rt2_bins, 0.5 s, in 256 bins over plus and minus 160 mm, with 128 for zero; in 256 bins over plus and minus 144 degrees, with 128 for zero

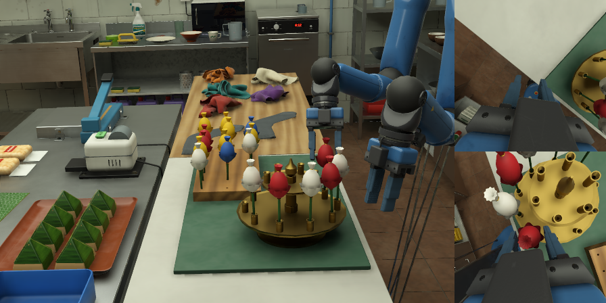R 398 160 195, 5 44 -90, 98 -18 -4, 54. L 333 502 218, 21 12 -97, 50 -87 0, 38. Base. Camera 605 1625 738, 3 -94 -34, -100 -2 -4

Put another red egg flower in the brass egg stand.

0 153 98 190 128 128 128 108 128 128 128 128 128 128 153 128 128 128
